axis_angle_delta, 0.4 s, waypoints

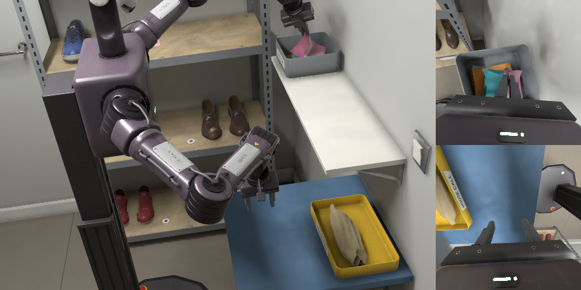R 413 -155 160, 5 18 -98, -100 0 -5, 60. L 703 429 447, 39 33 -86, 90 -32 28, 4. Base. Camera 240 -1318 1207, 4 82 -57, 99 -12 -9

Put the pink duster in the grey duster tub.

right position: 0.0 0.0 0.0
left position: -2.1 1.8 -2.6; rotation: -0.81 -0.35 0.47 11.6; gripper: 0.3
base: 0.0 0.0 0.0
